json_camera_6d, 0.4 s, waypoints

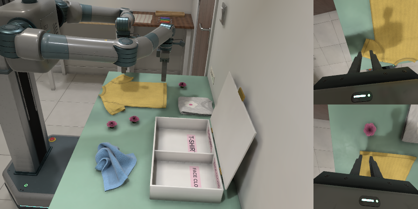R 38 -147 1483, -4 84 54, -8 53 -84, 28. L -185 -199 1550, -4 85 53, -8 53 -85, 31. Base. Camera 723, 4 -84 -54
{"right": {"position": [0.038, -0.147, 1.483], "rotation": [0.996, 0.079, -0.045, -0.080, 0.532, -0.843], "gripper": 0.028}, "left": {"position": [-0.185, -0.199, 1.550], "rotation": [0.996, 0.075, -0.047, -0.080, 0.528, -0.846], "gripper": 0.031}, "base": [0.000, 0.000, 0.000]}

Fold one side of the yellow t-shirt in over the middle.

{"right": {"position": [0.040, -0.131, 1.505], "rotation": [0.998, 0.059, -0.014, -0.043, 0.538, -0.842], "gripper": 0.028}, "left": {"position": [-0.186, -0.178, 1.564], "rotation": [0.998, 0.057, -0.016, -0.044, 0.534, -0.845], "gripper": 0.031}, "base": [0.000, 0.000, 0.000]}
